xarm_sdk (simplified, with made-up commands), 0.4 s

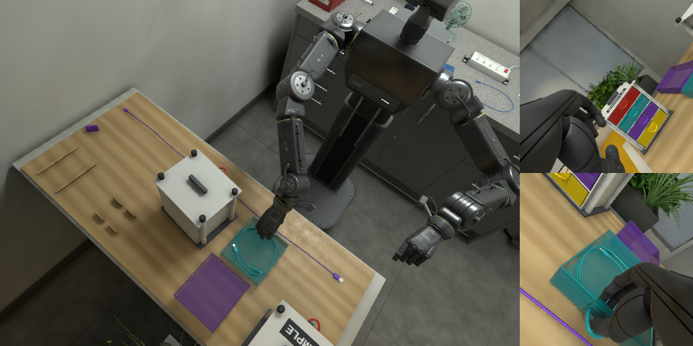R 677 14 39, 0 0 -100, 100 5 0, 17, tips 12 26 104, 18 55 105, 3 56 105, -11 55 102, -23 57 92. L 602 327 257, 51 -3 -86, -81 32 -49, 15, tips 14 -20 90, 14 -59 92, 6 -36 62, -8 -34 55, -18 -32 50. Base. Camera 1060 100 1010, -47 -22 -85, -61 78 14
right.set_servo_cartesian([677.3, 14.4, 39.2, -179.9, 0.2, 93.0])
right.set_gripper_position(180)
right.move_thumb(12.0, 25.5, 103.9)
right.move_index(17.6, 54.8, 105.2)
right.move_middle(3.2, 55.6, 104.9)
right.move_ring(-10.5, 55.4, 102.1)
right.move_little(-23.1, 56.8, 92.1)
left.set_servo_cartesian([602.3, 326.9, 256.8, -150.1, 7.8, -107.1])
left.set_gripper_position(163)
left.move_thumb(13.8, -19.5, 90.0)
left.move_index(14.3, -59.0, 91.6)
left.move_middle(5.5, -36.1, 62.1)
left.move_ring(-8.5, -34.0, 55.2)
left.move_little(-18.4, -32.4, 49.6)
base.move(0.0, 0.0, 0.0)

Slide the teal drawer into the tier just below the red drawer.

right.set_servo_cartesian([676.6, 15.1, 39.0, -180.0, 0.2, 93.0])
right.set_gripper_position(66)
right.move_thumb(12.5, 30.3, 104.0)
right.move_index(17.6, 47.0, 105.3)
right.move_middle(3.2, 49.1, 105.0)
right.move_ring(-10.5, 47.2, 102.2)
right.move_little(-23.2, 47.1, 92.1)
left.set_servo_cartesian([602.2, 327.0, 256.9, -150.1, 7.8, -107.1])
left.set_gripper_position(165)
left.move_thumb(13.8, -19.4, 89.9)
left.move_index(14.3, -59.7, 91.4)
left.move_middle(5.5, -36.3, 61.7)
left.move_ring(-8.5, -34.0, 55.4)
left.move_little(-18.1, -32.4, 49.6)
base.move(0.1, 0.0, 0.0)
